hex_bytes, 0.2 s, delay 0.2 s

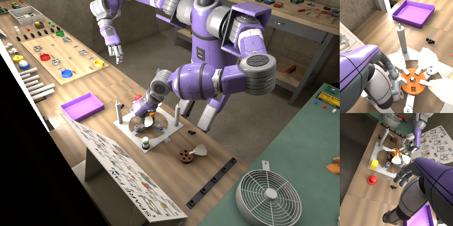R -233 532 926, 0 100 0, 47 0 -88, 70, tips 15 4 125, 24 89 125, 6 89 125, -10 40 66. L -65 626 634, 21 92 32, 95 -27 17, 0, tips 18 -36 106, 20 -55 108, 7 -43 66, -10 -41 59. Base. Camera 727, 3 70 72, 100 -4 0

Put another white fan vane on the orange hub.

80080080080080080045B8008008008008008008008008008008008007F27E283A7FB7FD80EFFA800800800800800800800800800800800800800800800
